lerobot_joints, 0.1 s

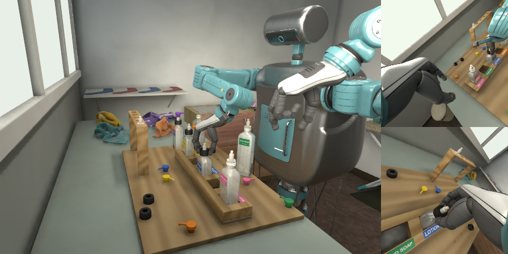R joints 102 -7 -98 89 76 -114 148, 440 25 134, 0 1 -100, 57 -82 -1, 24, tips 14 26 124, 24 67 125, 6 64 125. L joints 88 91 -48 120 107 -79 20, 386 347 312, -6 -20 -98, -95 30 0, 25, tips 15 -19 124, 15 -74 125, 7 -44 74. Torso joints 297. Base. Camera 749 745 447, -32 -90 -28, -94 33 2
{"right_j1.pos": 102.3, "right_j2.pos": -6.7, "right_j3.pos": -97.5, "right_j4.pos": 89.0, "right_j5.pos": 75.9, "right_j6.pos": -113.5, "right_j7.pos": 148.0, "right_grip.pos": 25, "right_thumb_x.pos": 14.0, "right_thumb_y.pos": 26.3, "right_thumb_z.pos": 124.0, "right_index_x.pos": 24.3, "right_index_y.pos": 67.1, "right_index_z.pos": 125.1, "right_middle_x.pos": 6.1, "right_middle_y.pos": 64.2, "right_middle_z.pos": 124.5, "left_j1.pos": 88.5, "left_j2.pos": 91.2, "left_j3.pos": -48.2, "left_j4.pos": 120.3, "left_j5.pos": 107.5, "left_j6.pos": -79.0, "left_j7.pos": 20.0, "left_grip.pos": 26, "left_thumb_x.pos": 14.8, "left_thumb_y.pos": -18.7, "left_thumb_z.pos": 124.1, "left_index_x.pos": 14.9, "left_index_y.pos": -74.5, "left_index_z.pos": 125.2, "left_middle_x.pos": 6.6, "left_middle_y.pos": -43.7, "left_middle_z.pos": 74.1, "t1.pos": 297.5, "forward.pos": 0.0, "left.pos": 0.0, "turn_left.pos": 0.0}

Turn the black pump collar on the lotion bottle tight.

{"right_j1.pos": 104.0, "right_j2.pos": -12.9, "right_j3.pos": -101.5, "right_j4.pos": 73.4, "right_j5.pos": 90.2, "right_j6.pos": -115.3, "right_j7.pos": 164.6, "right_grip.pos": 10, "right_thumb_x.pos": 17.3, "right_thumb_y.pos": 44.9, "right_thumb_z.pos": 119.1, "right_index_x.pos": 22.8, "right_index_y.pos": 57.2, "right_index_z.pos": 122.3, "right_middle_x.pos": 5.5, "right_middle_y.pos": 56.5, "right_middle_z.pos": 121.9, "left_j1.pos": 88.2, "left_j2.pos": 91.2, "left_j3.pos": -48.5, "left_j4.pos": 120.3, "left_j5.pos": 107.3, "left_j6.pos": -78.5, "left_j7.pos": 19.8, "left_grip.pos": 26, "left_thumb_x.pos": 14.6, "left_thumb_y.pos": -18.5, "left_thumb_z.pos": 124.1, "left_index_x.pos": 14.8, "left_index_y.pos": -74.3, "left_index_z.pos": 124.9, "left_middle_x.pos": 6.6, "left_middle_y.pos": -43.9, "left_middle_z.pos": 73.6, "t1.pos": 299.2, "forward.pos": 0.0, "left.pos": 0.0, "turn_left.pos": 0.0}
